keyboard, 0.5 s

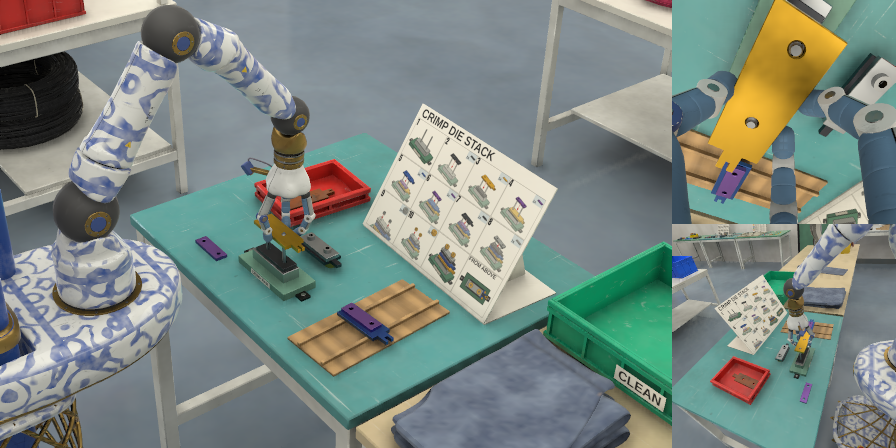R -88 1160 1759, -4 100 -3, 80 5 60, 40, tips 0 -44 150, 17 10 147, -18 10 147. Base. Camera 1279, 1 55 84, 100 -1 0

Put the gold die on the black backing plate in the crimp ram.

> f43 x15
